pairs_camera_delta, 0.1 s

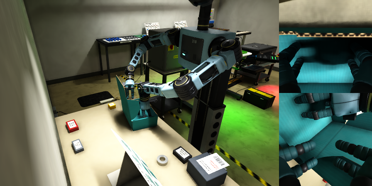R -65 38 1183, 3 91 -41, 0 -41 -91, 31, tips 19 -23 109, 19 24 110, -19 21 108, -19 -23 109. L 31 162 1159, 1 89 45, 33 43 -84, 97, tips 19 56 131, 19 -57 131, -19 -56 131, -19 56 131. Base. Camera 689, -1 -89 -46

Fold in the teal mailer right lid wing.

R: position x=-22 y=+13 z=-25 rotation rx=-0.6 ry=+7.9 rz=+4.3 grip=-1 thumb thumb_x=+0 thumb_y=+0 thumb_z=+0 index index_x=+0 index_y=+0 index_z=+0 middle middle_x=+0 middle_y=+2 middle_z=+1 | L: position x=+1 y=+11 z=+4 rotation rx=+0.0 ry=+0.4 rz=-0.2 grip=-1 thumb thumb_x=+0 thumb_y=-1 thumb_z=+1 index index_x=+0 index_y=+0 index_z=+0 middle middle_x=+0 middle_y=-1 middle_z=+0 ring ring_x=+0 ring_y=-3 ring_z=+1 | base forward=+0 left=+0 turn_left=+0.0
